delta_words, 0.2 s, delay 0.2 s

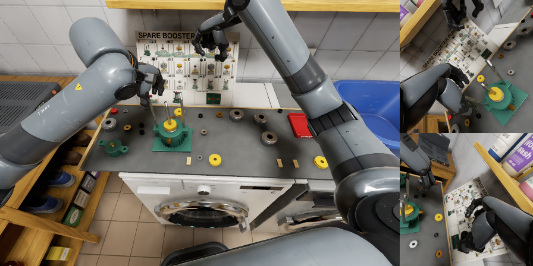R 33 271 515, 0 100 -1, -74 0 67, 20, tips 17 21 108, 26 71 109, 6 44 74, -13 40 66. L -143 336 401, -7 100 2, -29 -1 -96, 52, tips 17 -12 124, 27 -81 125, 6 -81 125, -13 -40 66. Base. Head -12 52. Camera 546, 0 78 62, 100 0 0

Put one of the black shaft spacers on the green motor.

R right 0 tipaway 0 close 1t500500500i500500500m500500500r500500499 L left 48 down 47 away 11 tipnear 1 cw 16 tipright 1 open 1t500501500i500500500m500500500r500500500 B500500500
